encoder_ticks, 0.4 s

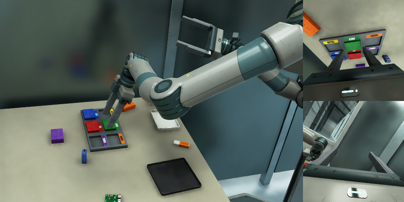R joints -15 -3 -20 135 11 -18 138, 523 -40 363, 91 34 25, 22 -89 40, 128. L joints 53 30 -74 86 36 -85 95, 688 248 53, 30 25 -92, -65 76 -1, 75. Torso joints 858. Camera 98 1354 945, 30 -79 -54, -91 -40 9
1882,2015,1819,3580,2169,1844,3622,128,2648,2395,1210,3022,2455,1082,3130,75,858

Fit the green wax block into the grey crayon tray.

1882,2015,1820,3581,2169,1843,3622,128,2677,2424,1234,3168,2490,959,3176,75,858
